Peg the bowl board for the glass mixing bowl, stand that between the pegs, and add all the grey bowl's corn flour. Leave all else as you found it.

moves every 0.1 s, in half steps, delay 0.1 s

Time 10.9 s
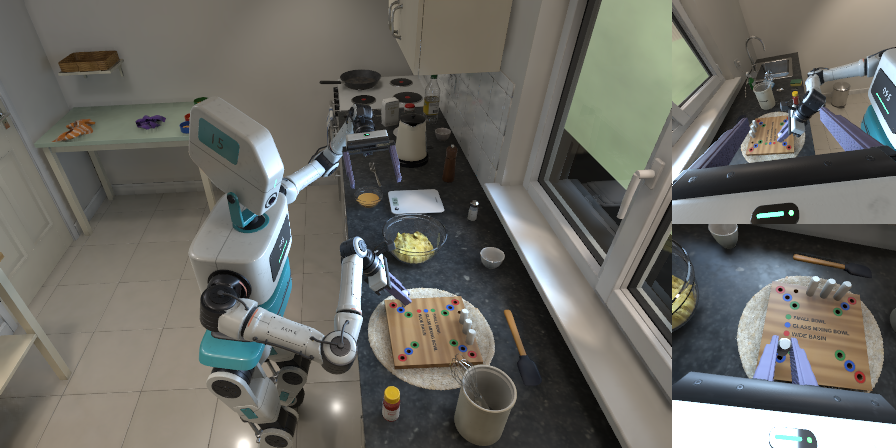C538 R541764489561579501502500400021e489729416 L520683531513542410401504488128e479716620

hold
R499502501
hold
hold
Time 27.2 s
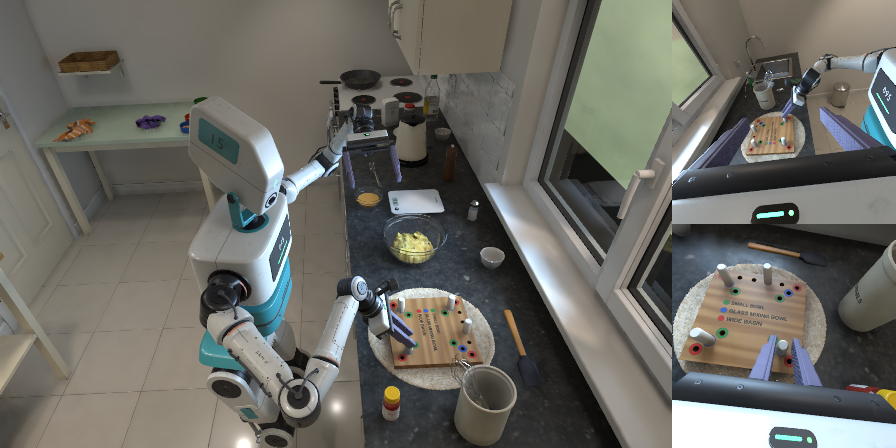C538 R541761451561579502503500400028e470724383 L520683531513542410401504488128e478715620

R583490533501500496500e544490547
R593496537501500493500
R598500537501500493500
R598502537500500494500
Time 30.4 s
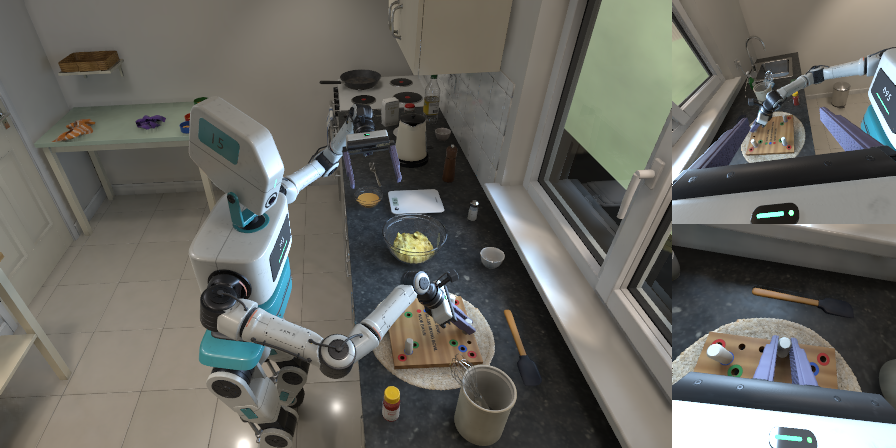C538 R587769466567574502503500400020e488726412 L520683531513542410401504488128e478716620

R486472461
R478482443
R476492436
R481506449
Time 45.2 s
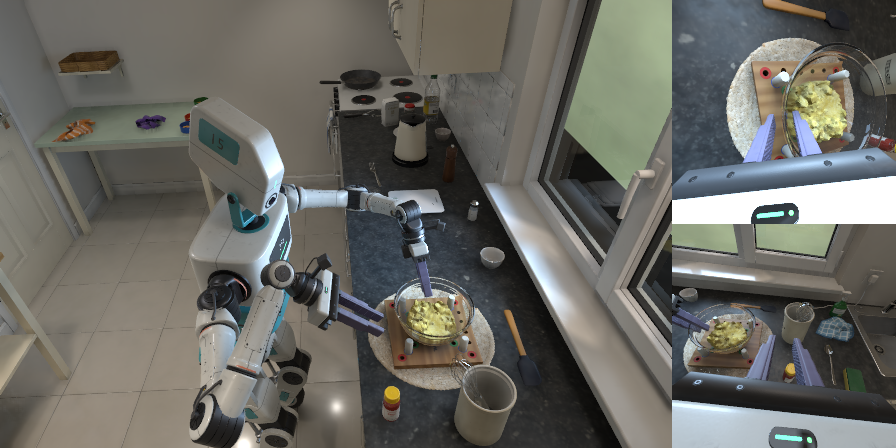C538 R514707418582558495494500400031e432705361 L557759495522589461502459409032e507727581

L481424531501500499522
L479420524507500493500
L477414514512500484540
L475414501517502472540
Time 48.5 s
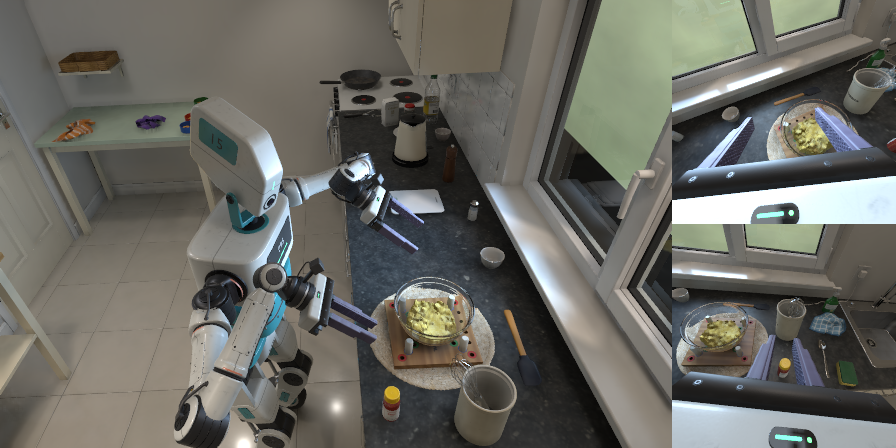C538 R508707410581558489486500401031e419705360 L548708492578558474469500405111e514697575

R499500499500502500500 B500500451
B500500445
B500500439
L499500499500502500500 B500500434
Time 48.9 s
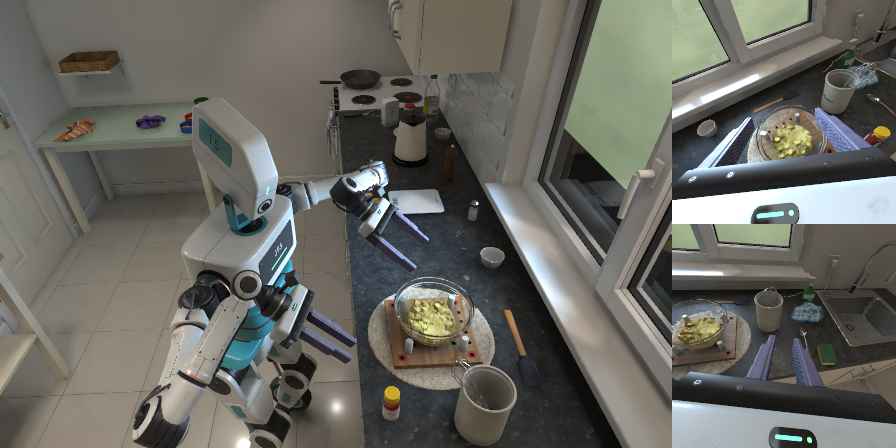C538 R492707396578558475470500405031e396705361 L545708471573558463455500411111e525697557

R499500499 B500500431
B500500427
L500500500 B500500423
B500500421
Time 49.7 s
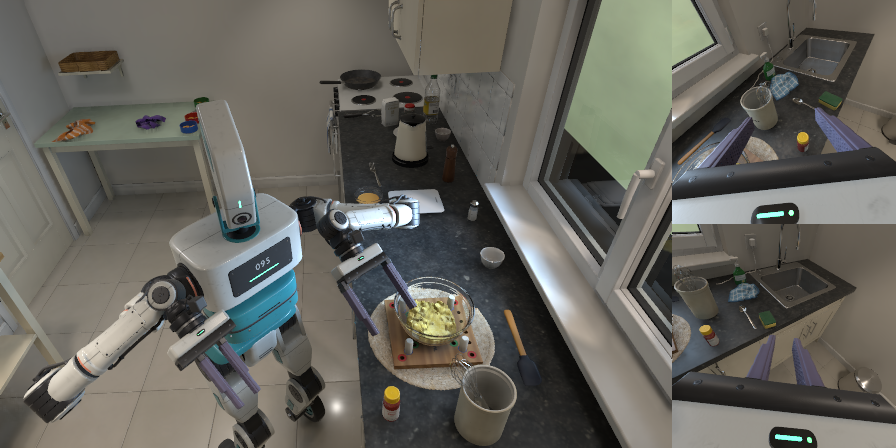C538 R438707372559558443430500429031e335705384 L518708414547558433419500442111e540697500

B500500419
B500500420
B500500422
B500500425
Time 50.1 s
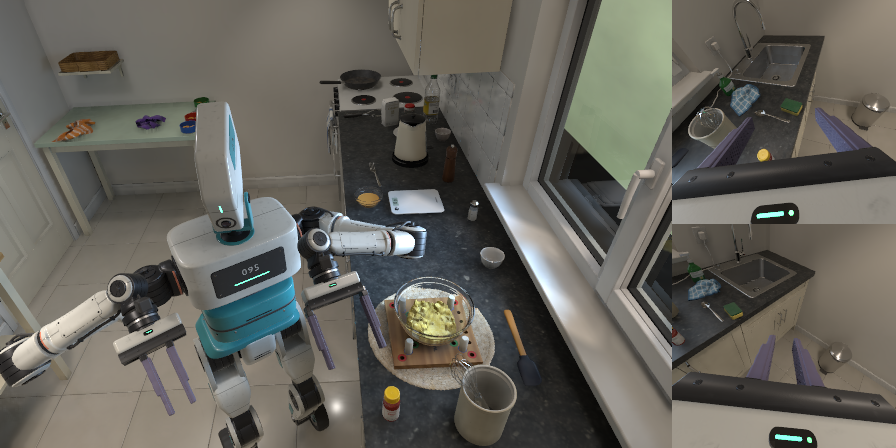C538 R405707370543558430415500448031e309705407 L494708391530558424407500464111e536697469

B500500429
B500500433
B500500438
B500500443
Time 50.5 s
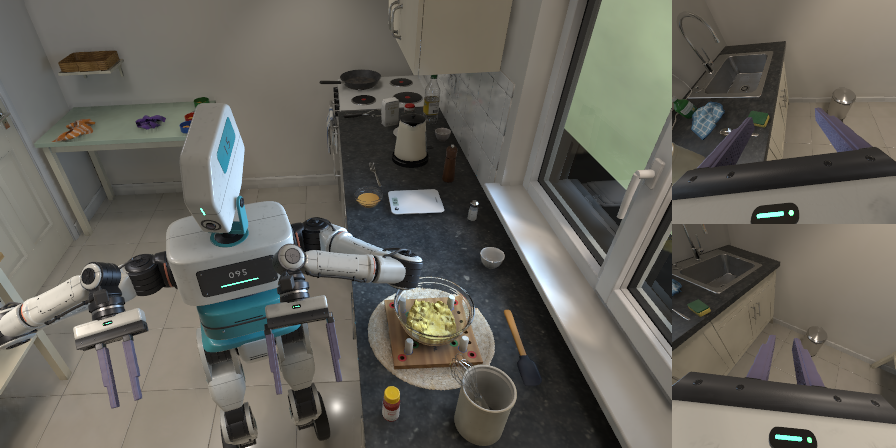C538 R378707374527558423405500467031e293705430 L469708376513558419401500484111e527697444

B500500449
B500500455
B500500461
R501500499 B500500468
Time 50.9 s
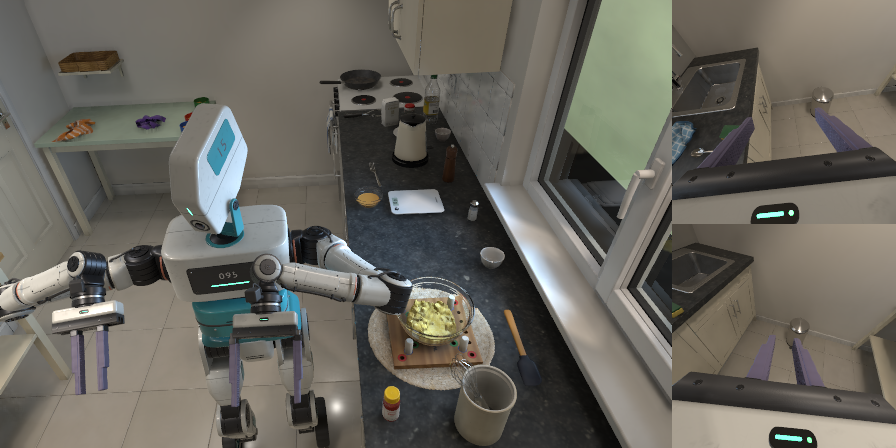C538 R360707381515558420402500482031e284705448 L450708370500558418400500499111e518697428

L503500500 B500500476
B500500483
R503500500 L503500500 B500500490
hold
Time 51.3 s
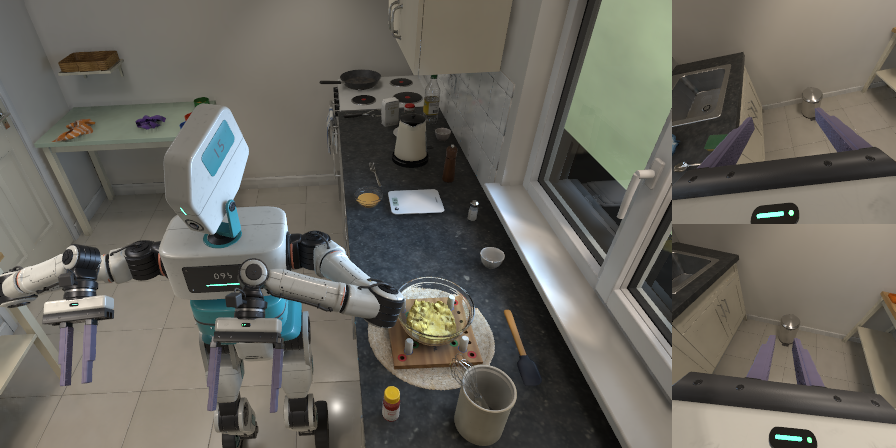C538 R352707385509558419401500489031e282705455 L442708367495558418400500506111e515697423

hold
hold
B498500499
B494500499
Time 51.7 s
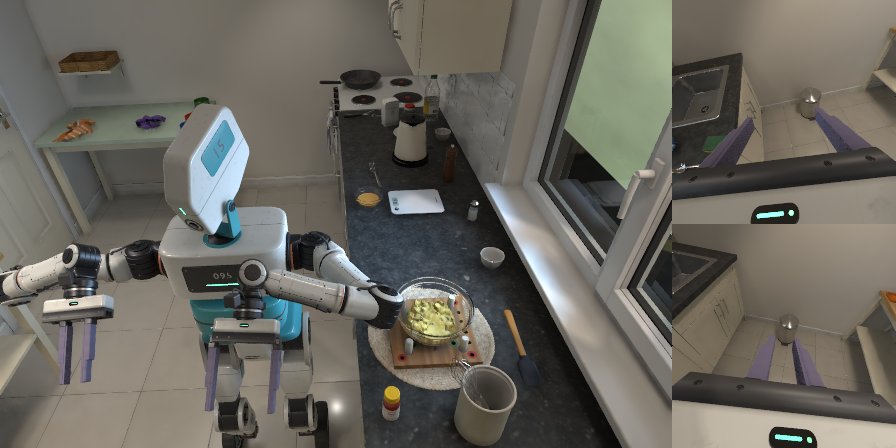C538 R352707385509558419401500489031e282705455 L441708367494558418400500507111e515697423

B490500500
B485500500
B480500500
B476500500
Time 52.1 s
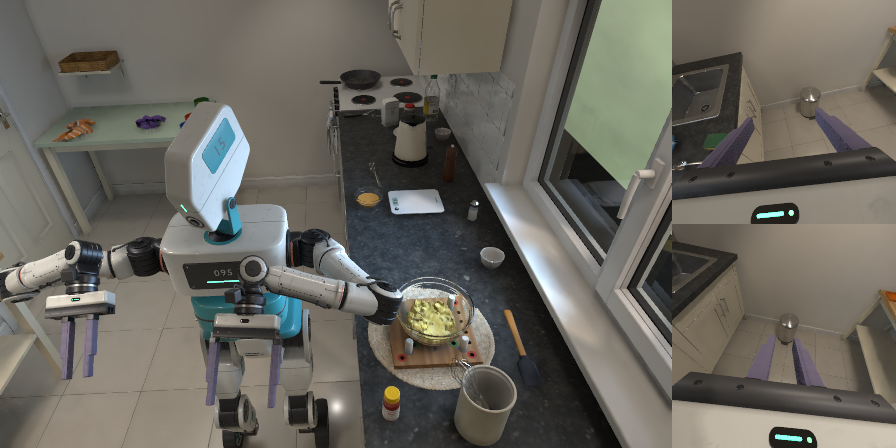C538 R352707390509558419401500489031e282705461 L441708372494558419400500507111e515697429

B472500500
B467500500
B463500500
B459500500
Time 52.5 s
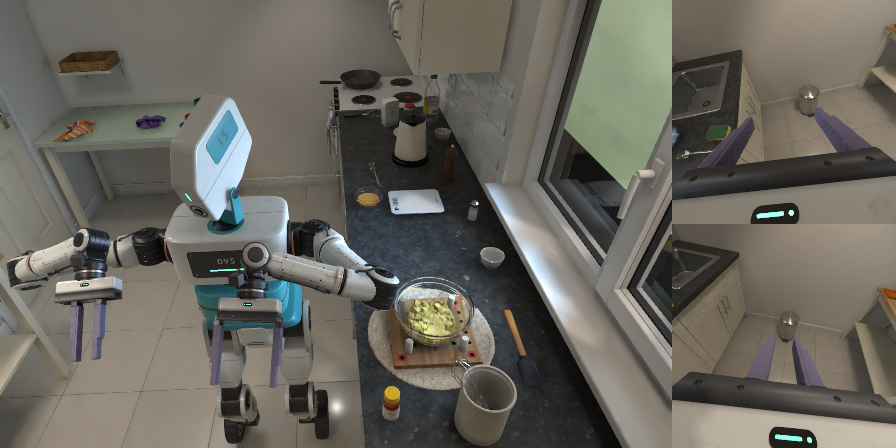C538 R351707403509558419401500489031e281705476 L441708385494558419400500507111e514697443

B455500500
B451500500
B448500500
B445500500
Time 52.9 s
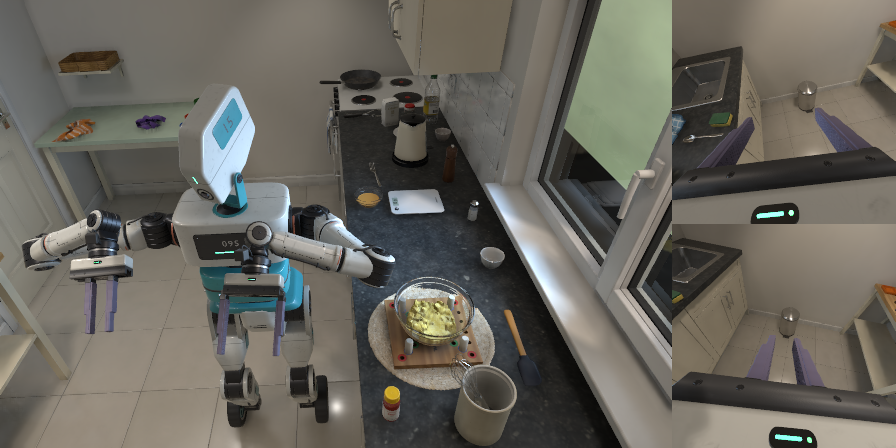C538 R351707424509558419401500489031e281705497 L440708406494558418400500507111e514697464

B442500500
B439500500
B437500500
B435500500
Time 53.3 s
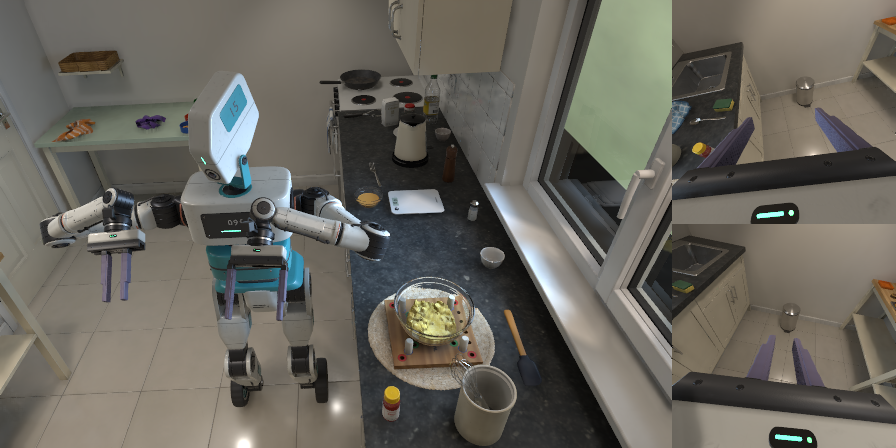C538 R350707450509558419401500489031e280705523 L440708432494558418400500507111e513697491

B432500500
B430500501
B429500501
B428500500
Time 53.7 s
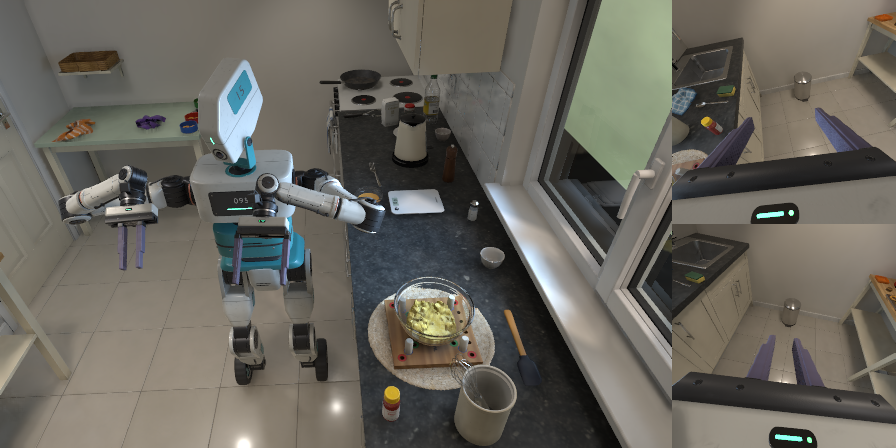C538 R350707480509558419401500489031e279705554 L439708462494558418400500507111e512697522

B427500500
B426500500
B425500500
B425500500
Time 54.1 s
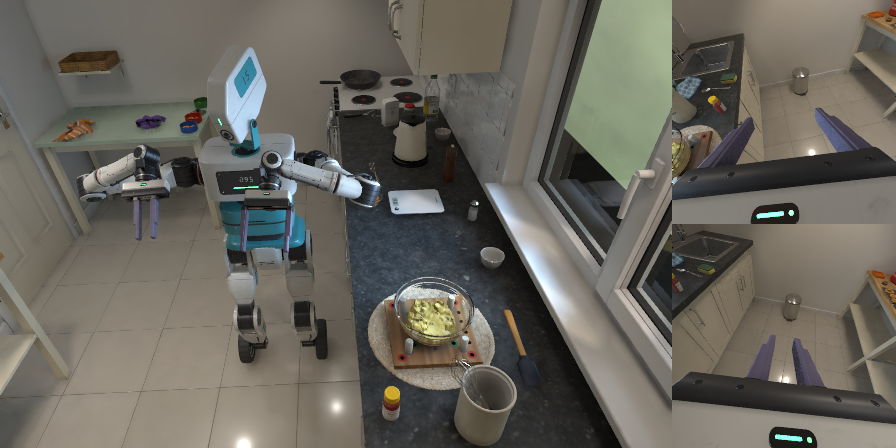C538 R349707512509558419401500489031e278705586 L438708495494558418400500507111e511697555

B426500500
B427500500
B428500500
B429500500
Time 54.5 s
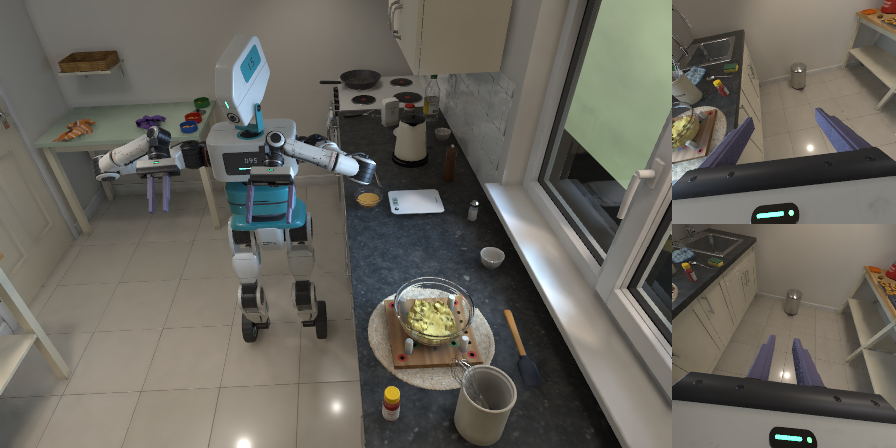C538 R348707545509558419401500489031e278705619 L437708527494558418400500507111e511697587

B430500500
B431500500
B433500500
B436500500
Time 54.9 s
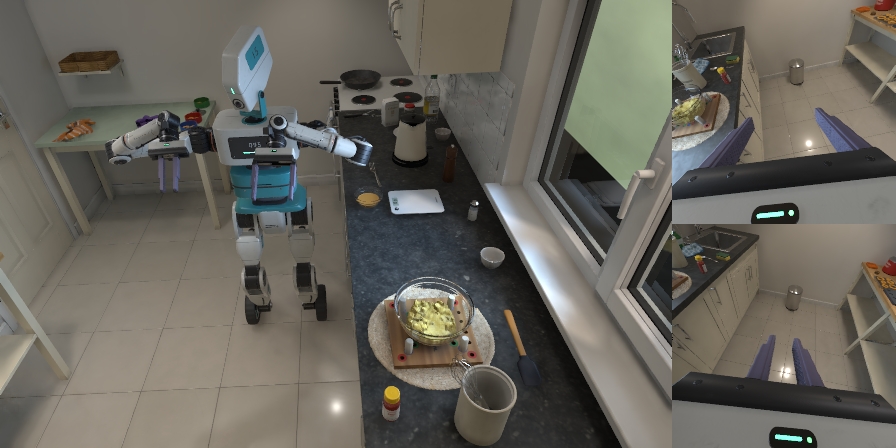C538 R347707576509558419401500489031e277705649 L436708558494558418400500507111e510697617

B439500500
B441500500
B444500500
B447500500
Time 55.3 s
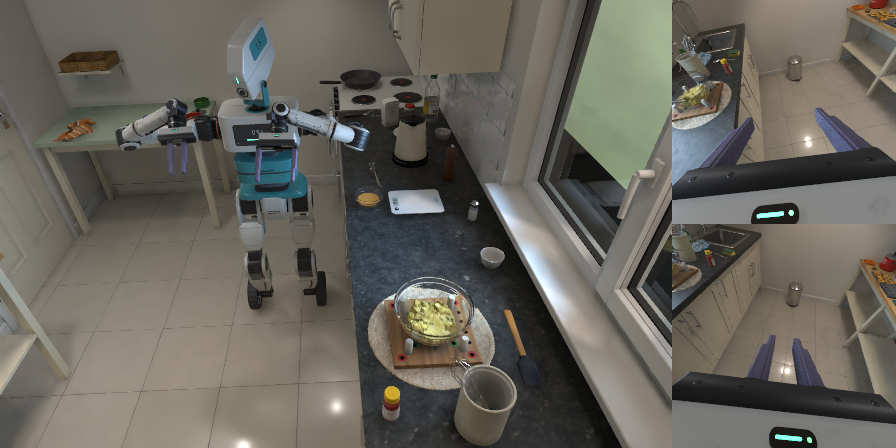C538 R346707603509558419401500489031e276705676 L436708585494558418400500507111e509697644

B451500500
B455500500
B458500500
B462500500
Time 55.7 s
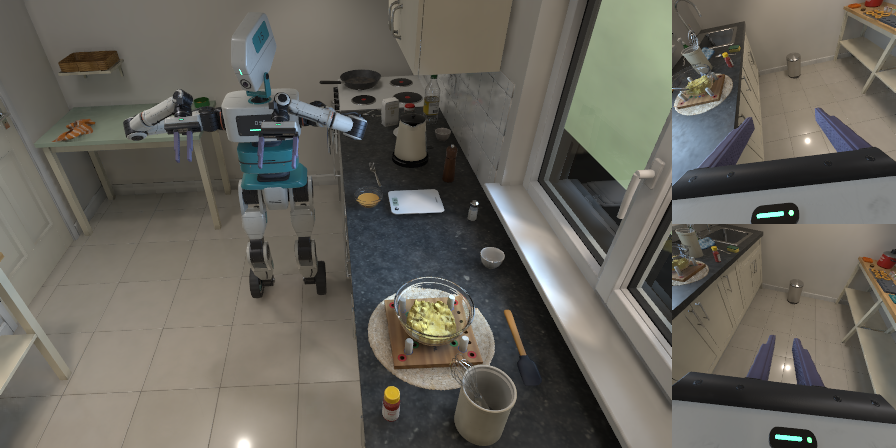C538 R346707624509558419401500489031e275705696 L435708606494558418400500507111e508697664

B466500501
B470500501
B475500500
B479500499
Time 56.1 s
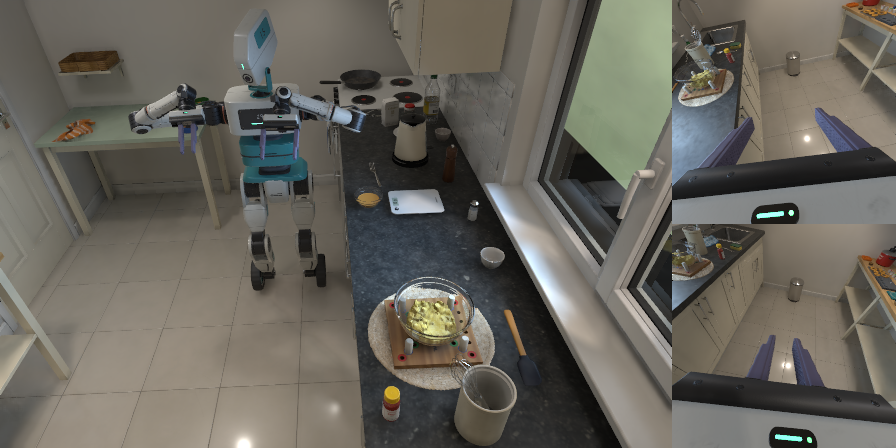C538 R346707638509558419401500489031e275705709 L435708621495558418400500506111e508697678

B484500500
B488500500
B493500500
B498500501
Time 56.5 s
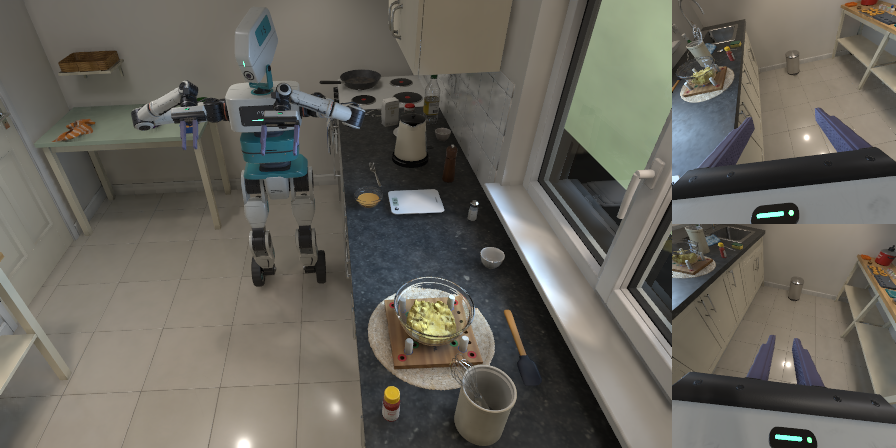C538 R345707645509558419401500489031e275705715 L435708627494558418400500506111e508697683

B500500506
B500500513
B500500523
B500500532
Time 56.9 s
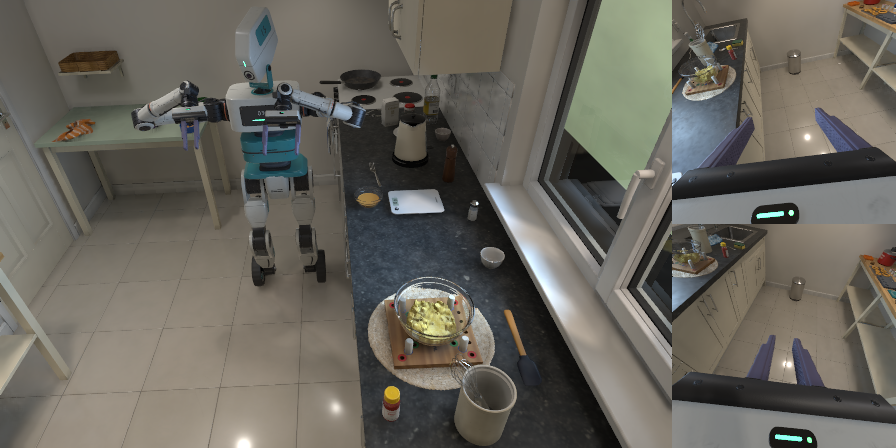C538 R348707643511558419401500486031e277705710 L438708628497558418400500504111e511697687

R501500499 L503500500 B500500541
B500500549
R503500500 B500500556
B499500562
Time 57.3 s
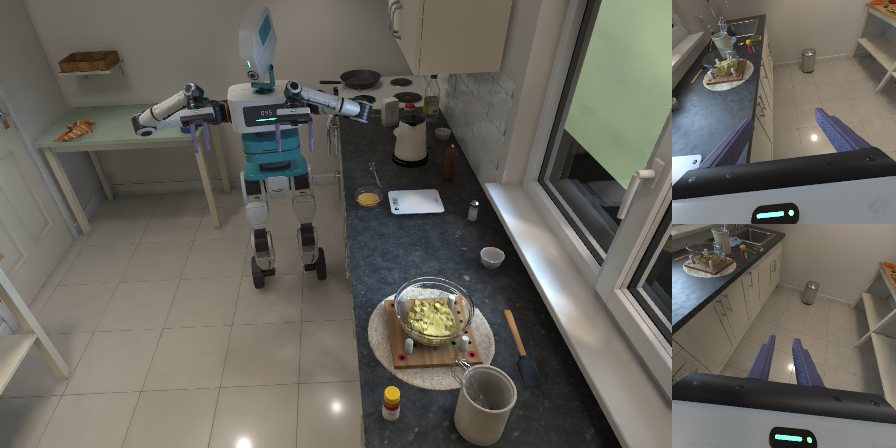C538 R364707636522558421404500473031e285705691 L456708634508558419400500490111e520697703

B499500567
L501500501 B500500572
B500500575
R503500500 B500500578
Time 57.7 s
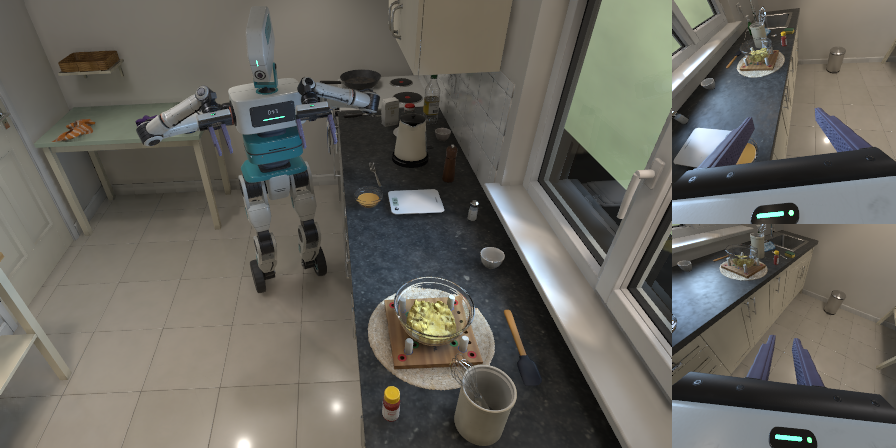C538 R391707630538558428411500453031e303705666 L481708647525558422405500470111e530697729

B500500580
B500500581
B500500579
B500500577
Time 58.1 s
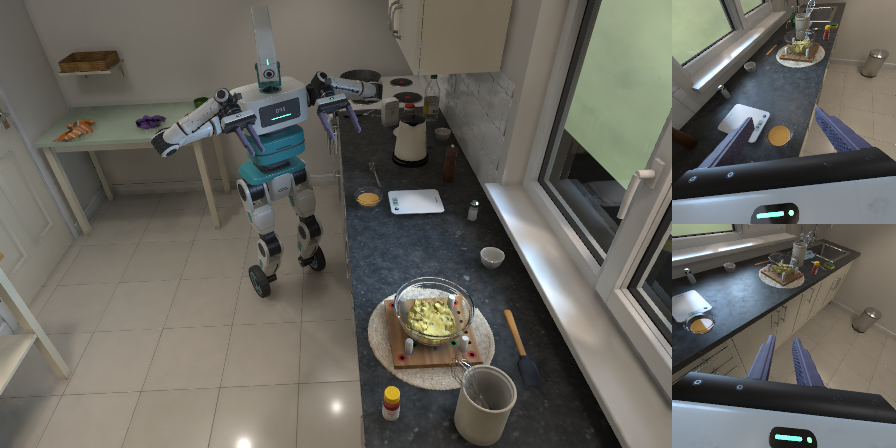C538 R423707631554558439425500433031e329705644 L506708669543558430415500447111e533698760

B500500575
B500500572
B500500566
R499500499 B500500560
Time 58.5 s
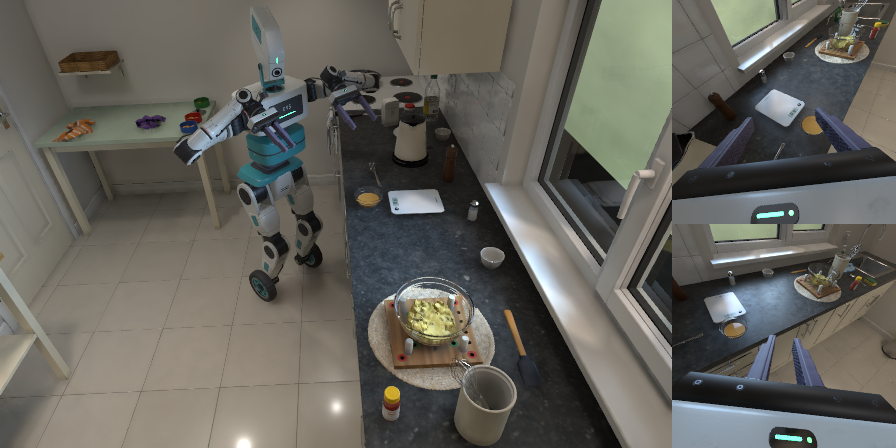C538 R452707638567558453442500418031e356705630 L524708693557558442429500430111e530698788

B500500554
B500500547
B500500539
R497500500 L499500499 B500500530
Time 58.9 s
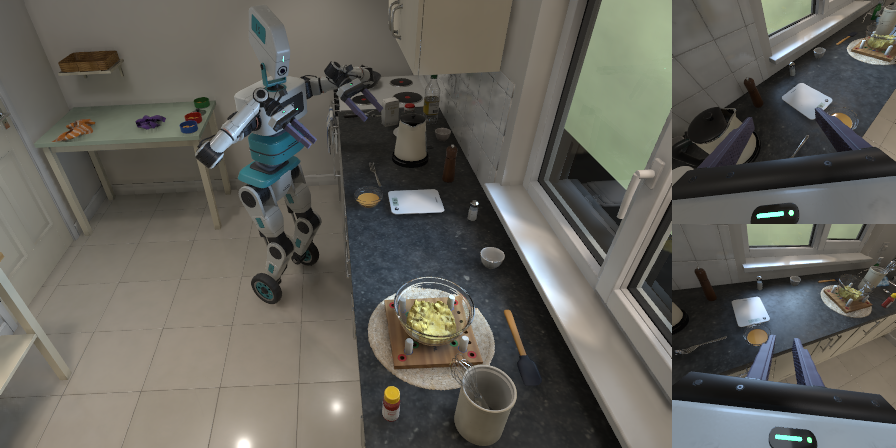C538 R470707646573558464456500410031e375705624 L533708713566558451441499419111e524698806

B500500521
L500500497 B500500512
R499500499 L500500497
hold
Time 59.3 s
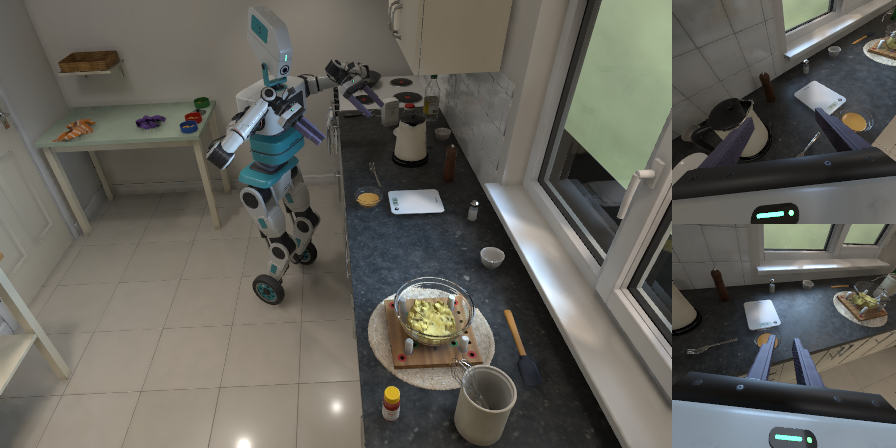C538 R476707650575558468461500408031e381705623 L535708719568558455446500416111e522697810

hold
R500500500
hold
hold
L506504514501498501500
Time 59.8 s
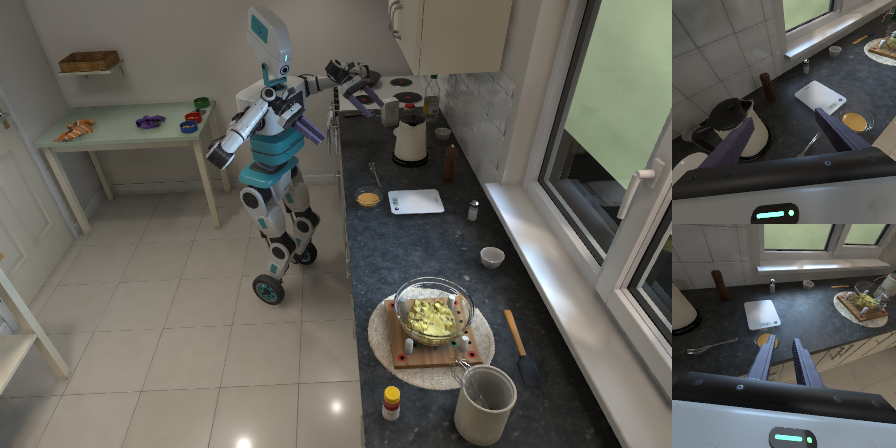C538 R476707650575558468461500408031e380705623 L535708719568558455446500416111e522697810

L515510532503496503500
L527520556507494504500
L538526577510492506500
L545530594513490509500
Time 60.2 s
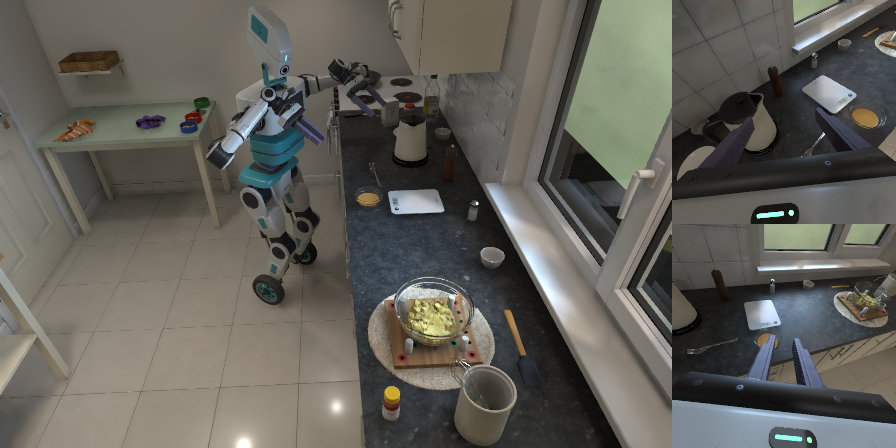C538 R476707650575558468461500408031e380705623 L541712731568562461449502414111e521700820

L550534603515488510500
L552536607515486510500
L552536610516486509500
L553534609515488508500
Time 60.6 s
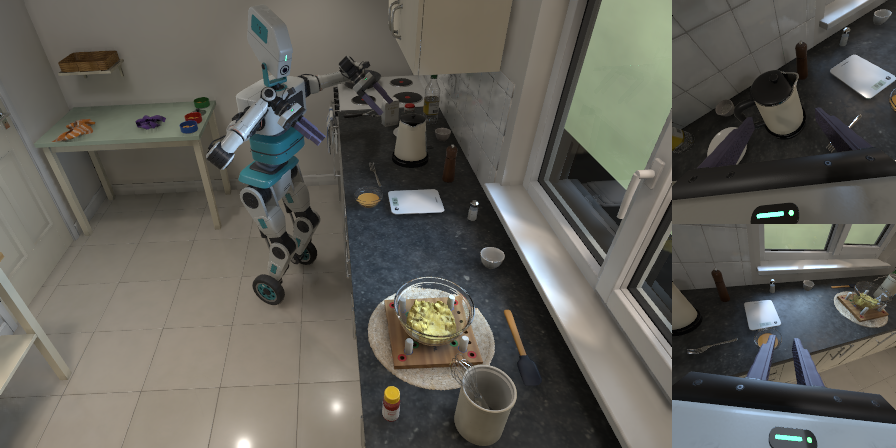C538 R476707650575558468461500408031e380705623 L552719754567570475457509410111e516705838

L552536607515488510500
L550536609515486510500
L552534607515486508500e462506557
L554534605515488508500e465504549
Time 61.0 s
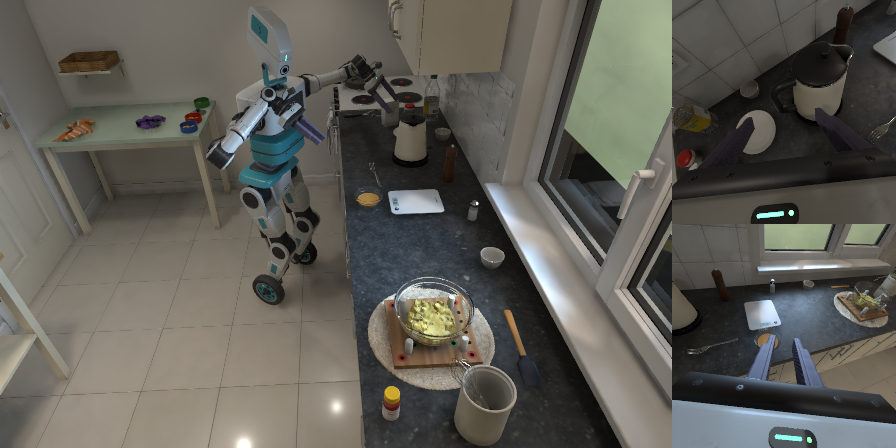C538 R476707650575558468461500408031e380705623 L564727777563577489464516408111e508707852

L558536603512488508500e467504540
L565540595509490505500
L573542584504492501500
L584546565497496497500
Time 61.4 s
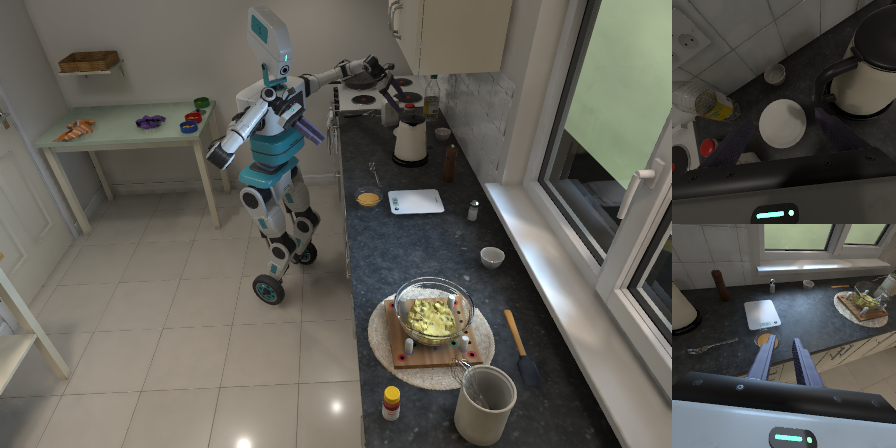C538 R476707650575558468461500408031e380705623 L578736798560580498470520407111e502709860

L596550540488502492500
L604550504479508487500
L605548475473512482500
L600548463472512480500
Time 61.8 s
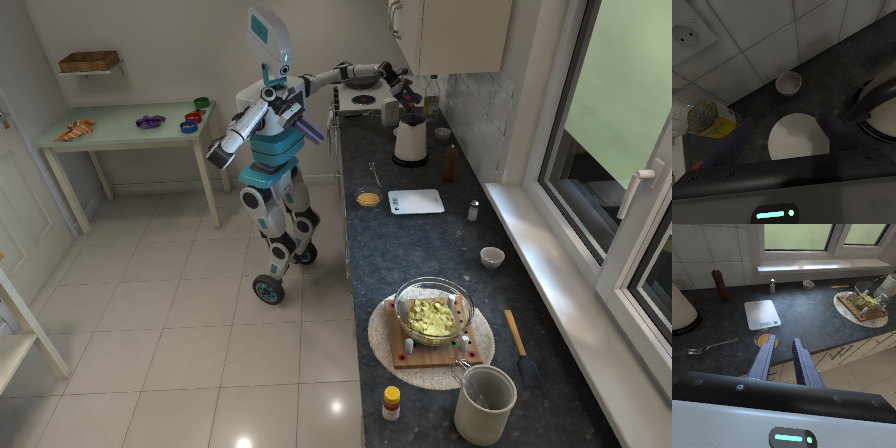C538 R476707650575558468461500408031e380705623 L600747801565574485467510406111e501713860

L591550461473512482500
L573554466482508487500
L555556471490504491500
L537546477
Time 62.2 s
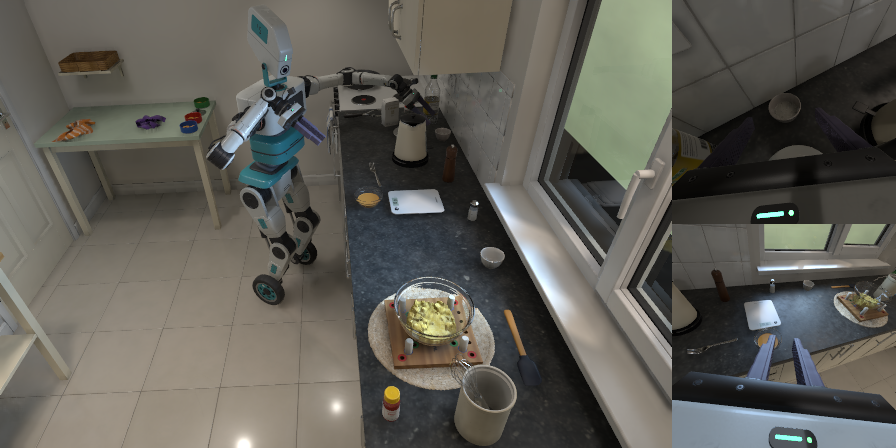C538 R476707650575558468461500408031e380705623 L616759795570565471462500407111e506718855

L522534485
L511516491
L504506496
hold
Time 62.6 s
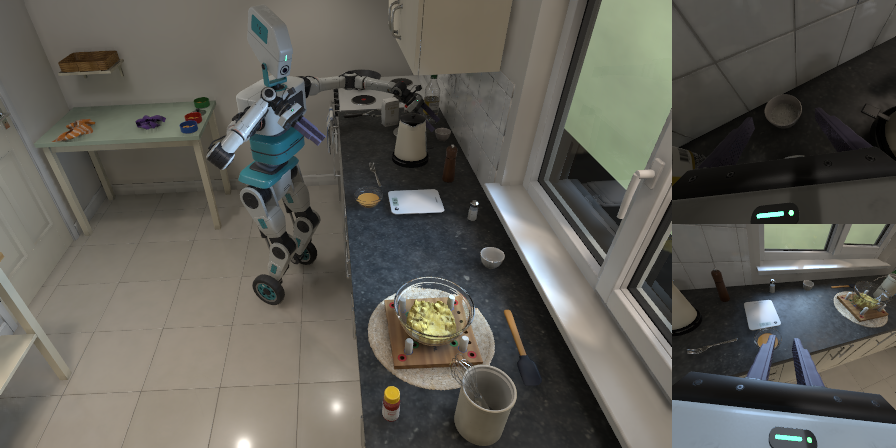C538 R476707650575558468461500408031e381705623 L620763793571564471462500408111e508721852

hold
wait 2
L500498497
hold
hold
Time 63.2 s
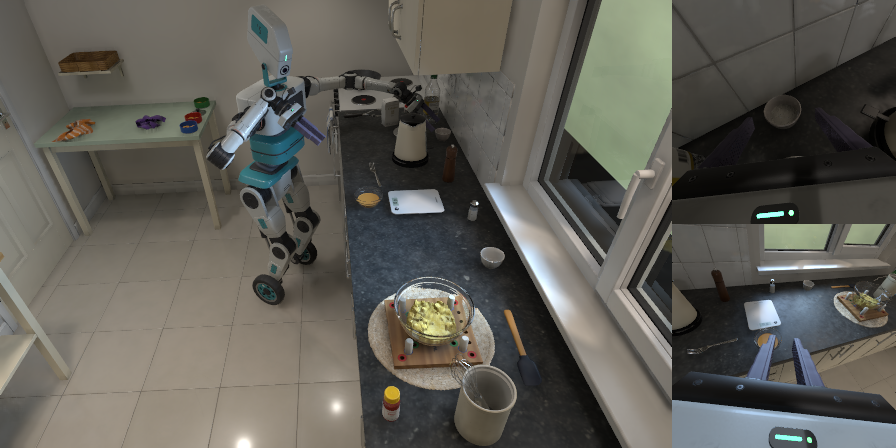C538 R476707650575558468461500408031e381705623 L620763793571564471462500408111e508721852

hold
L510508498
L520518496
L532530491
L540538488
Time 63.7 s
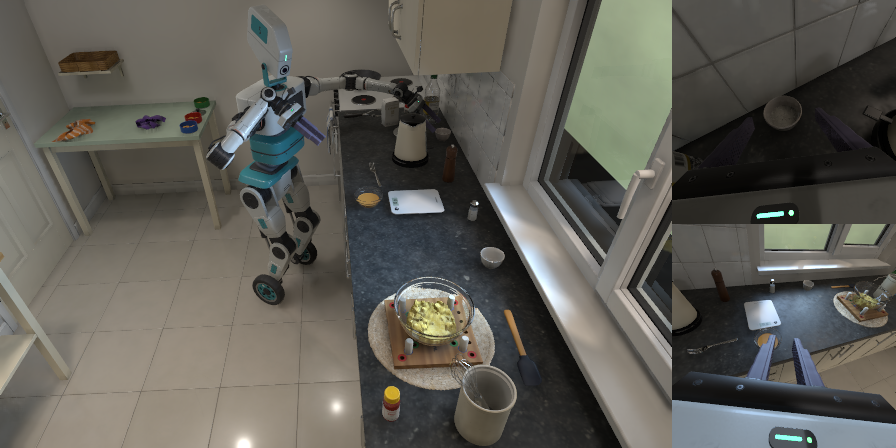C538 R476707650575558468461500408031e381705623 L623766792571564471462500408111e510722848

L540540485
L536536487
L528526490
L519518493500500500460
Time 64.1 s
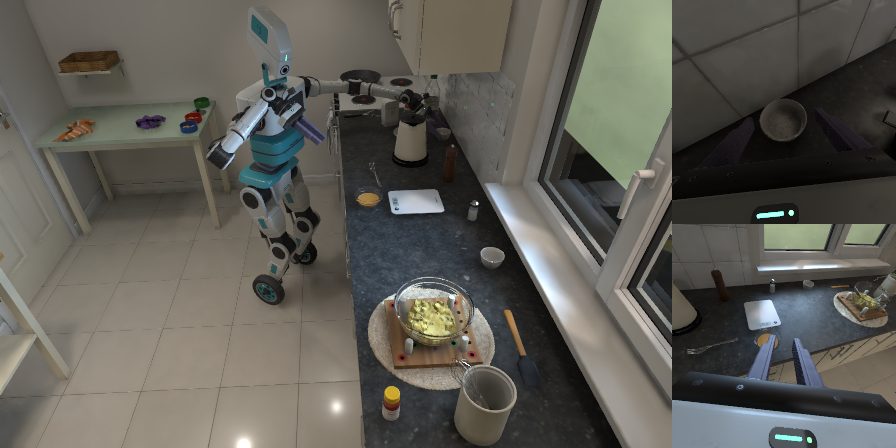C538 R476707650575558468461500408031e381705623 L631774789571564470462500408111e515726838

L510508495500500500460
L504502498501500499460
L500500500501500499460
hold
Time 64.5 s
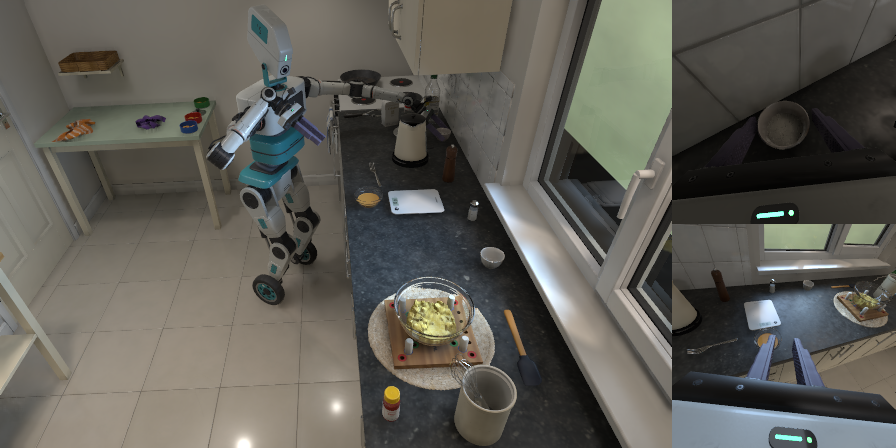C538 R476707650575558468461500408031e381705623 L633776788571564471461500408081e515726836

hold
L500498500
L500486500
L500466500
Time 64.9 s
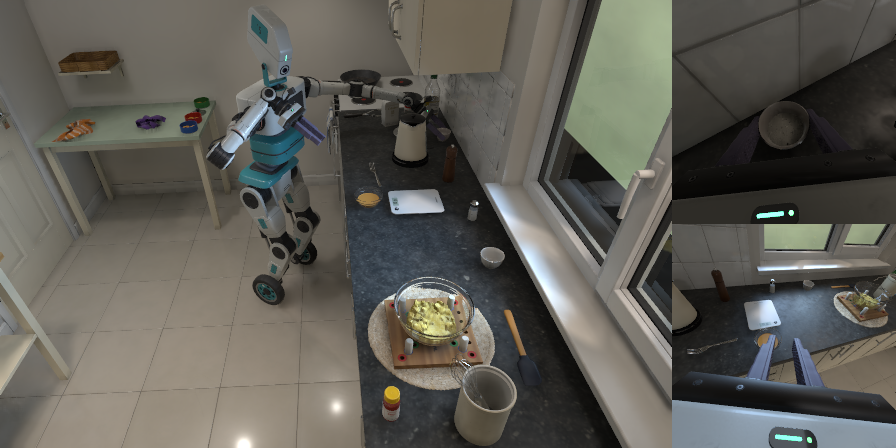C538 R476707650575558468461500408031e381705623 L633775788571565471461500408080e515726836

L500440500
L499422501499498501500e499464510
L488416505499494501500
L471420512500490500500
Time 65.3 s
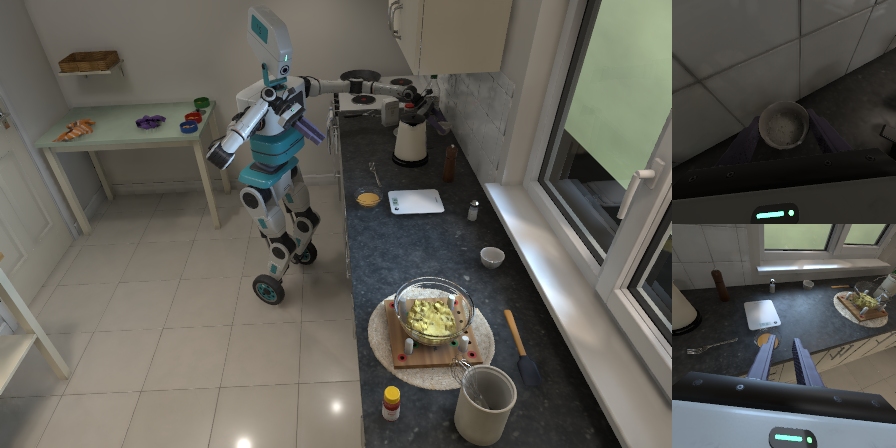C538 R476707650575558468461500408031e380705623 L632762788571565471463500407080e515719839

L449436524500482500500
L430452531500476500500
L417466536500472500500
L413472538500470500500
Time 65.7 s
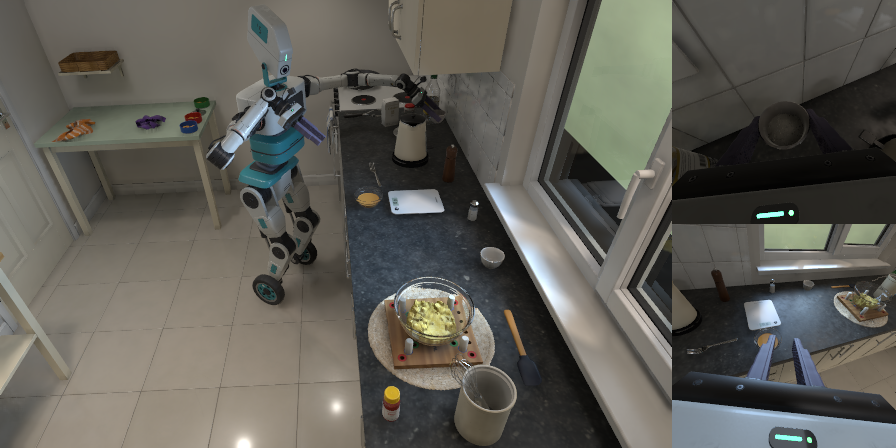C538 R476707650575558468461500408031e380705623 L620749794575564483477500403080e508715852

L413474538499470501500
L411474536499470501500
L411474536500468503500
L411472536500468503500
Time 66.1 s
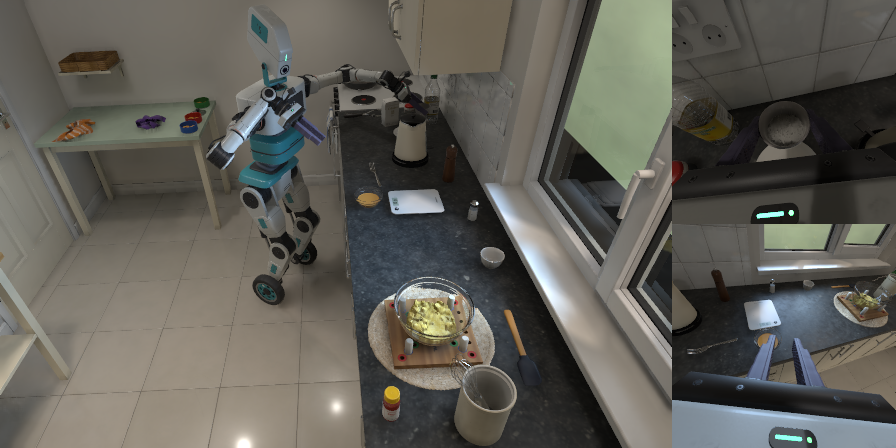C538 R476707650575558468461500408031e380705623 L600743802577564500500500400080e501713860

L411470533501470501500
L411468531501472501500
L411464525500472503500
L410462517500474503500
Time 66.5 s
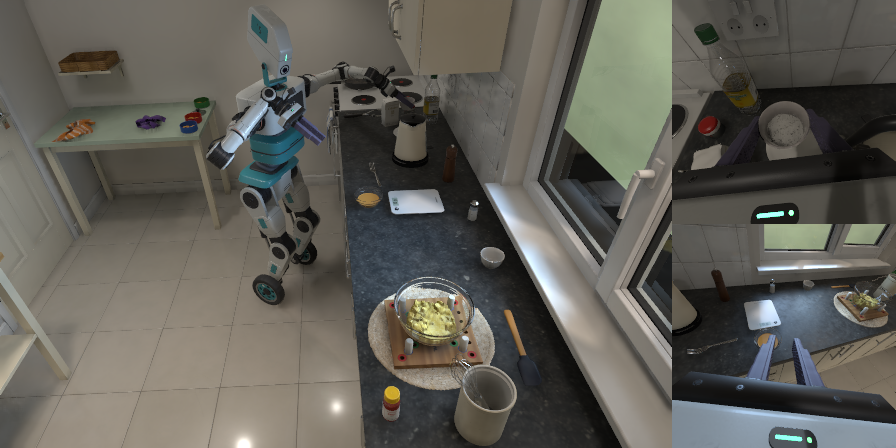C538 R476707650575558468461500408031e380705623 L581736809575564517522500402080e498711863

Re500502500 L414456506501478501500e511484491
L419454500501482501500
L439462494500488503500
L460474488e512478487
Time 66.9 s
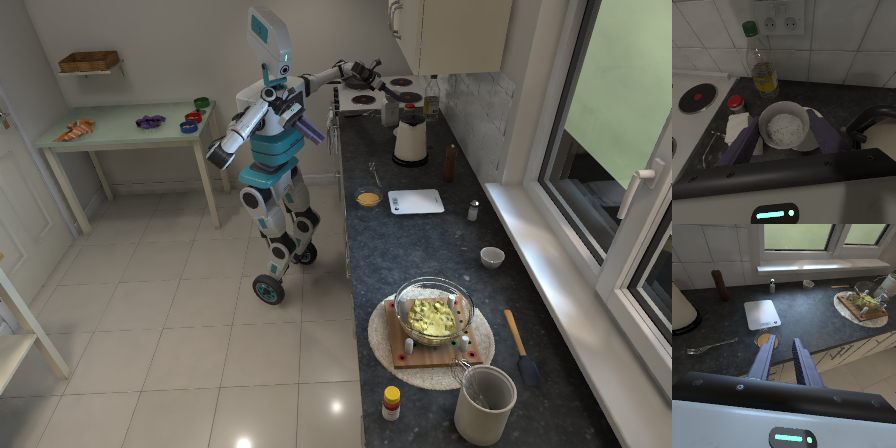C538 R476707650575558468461500408031e381705623 L563726811572564528536500407080e501708861

L471478488500498500500e501456493
L470476489500496500500e497444495
L468474488e494442495
L465466482e492436491
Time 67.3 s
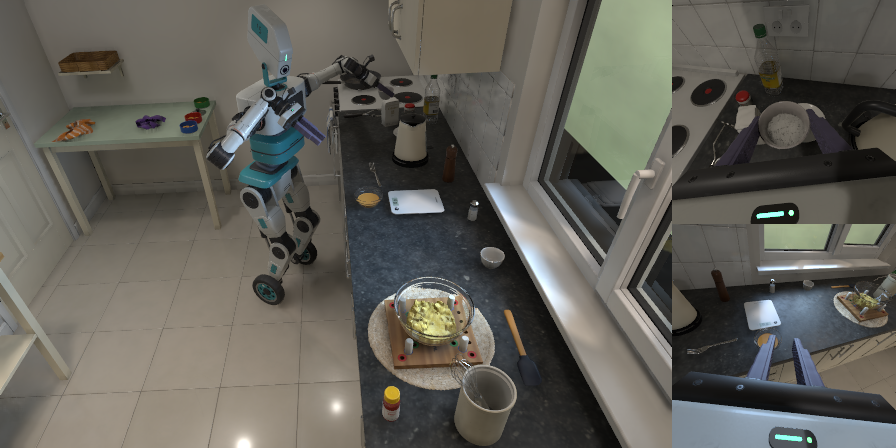C538 R476707650575558468461500408031e381705623 L556721808571564530539500408080e500697860

L460458475e491426484
L457452467e490420478
L455444454500506500500e493424469
L458440439500514500500e491426465
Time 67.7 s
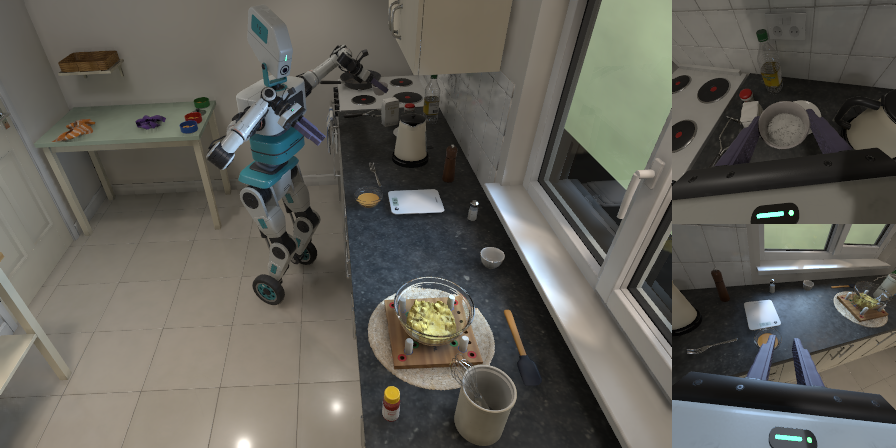C538 R476707650575558468461500408031e381705623 L547712802571564529538500408080e498681855

L467446425500524500500e485432468
L481456416500534500500e489452477
L498474412500544500500e498482487
L512490414499548501500
